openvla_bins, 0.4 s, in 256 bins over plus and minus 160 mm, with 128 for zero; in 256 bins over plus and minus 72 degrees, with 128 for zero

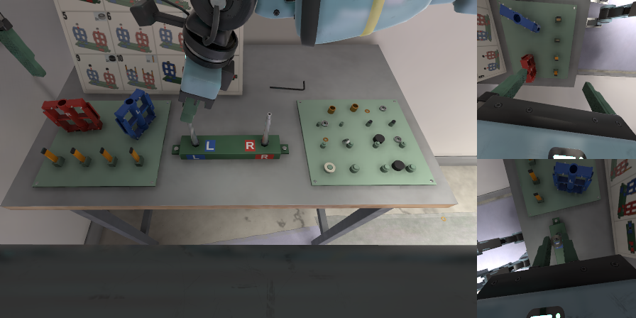R -89 -88 406, -38 46 80, 0 -87 50, 22. L -331 -91 329, -1 50 86, -17 85 -50, 110. Base. Head 0 60. Camera 438, 0 -50 -87

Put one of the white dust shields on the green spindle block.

127 131 134 128 128 128 40 128 128 128 128 128 128 255 128 128 128 128 128
